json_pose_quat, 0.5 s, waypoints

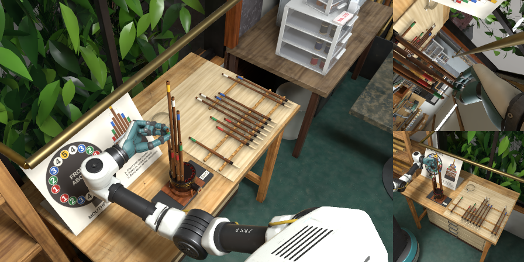R 489 -376 318, -76 -65 4, 65 -76 -3, 4, tips 16 36 124, 24 55 126, 7 55 126, -10 43 56, -22 42 51. Base. Camera 71 174 1136, 32 -56 -76, -87 -50 0
{"arm": {"position": [0.489, -0.376, 0.318], "rotation": [0.240, 0.646, 0.254, -0.679], "gripper": 0.004, "thumb": [0.016, 0.036, 0.124], "index": [0.024, 0.055, 0.126], "middle": [0.007, 0.055, 0.126], "ring": [-0.010, 0.043, 0.056], "little": [-0.022, 0.042, 0.051]}, "base": [0.000, 0.000, 0.000]}

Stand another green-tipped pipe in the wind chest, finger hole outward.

{"arm": {"position": [0.489, -0.375, 0.313], "gripper": 0.000, "thumb": [0.016, 0.050, 0.120], "index": [0.022, 0.048, 0.123], "middle": [0.006, 0.047, 0.123], "ring": [-0.011, 0.043, 0.056], "little": [-0.021, 0.042, 0.051]}}
